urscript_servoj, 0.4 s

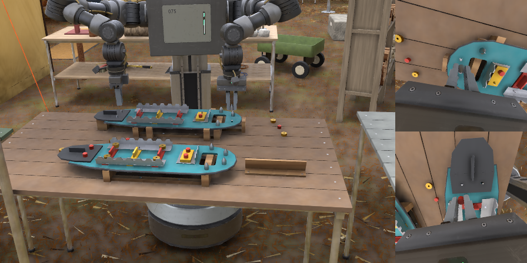R joints 109 40 -121 124 -67 2 -101, 438 -279 129, 0 0 -100, -100 -3 0, 15. L joints 103 23 -115 107 -68 6 -16, 500 174 116, 0 0 -100, -15 -99 0, 15. Torso joints 731. Base. Camera 2114 61 734, -91 -1 -41, 0 100 -3
servoj([1.9108, 0.7002, -2.1061, 2.1669, -1.1696, 0.0433, -1.7628]) # right
rq_move(221) # right
servoj([1.8021, 0.3990, -2.0078, 1.8602, -1.1801, 0.1096, -0.2862]) # left
rq_move(221) # left
set_torso([0.731])
set_base([0.000, 0.000, 0.0000])

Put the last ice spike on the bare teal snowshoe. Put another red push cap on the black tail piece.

servoj([1.8954, 0.7522, -2.1274, 2.1735, -1.1704, 0.0117, -1.8112]) # right
rq_move(255) # right
servoj([1.8020, 0.4007, -2.0111, 1.8612, -1.1759, 0.1072, -0.2878]) # left
rq_move(255) # left
set_base([0.000, 0.000, -0.0002])
